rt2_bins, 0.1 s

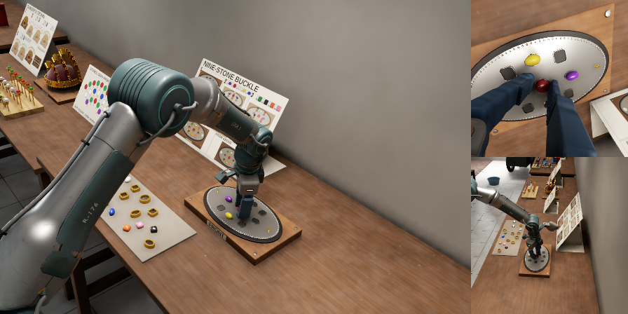R 701 23 50, 13 13 -98, 71 68 18, 29. Base. Camera -77 -452 785, 71 46 -54, 58 -81 7

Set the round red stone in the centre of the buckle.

0 128 128 130 128 128 128 146 128 128 128
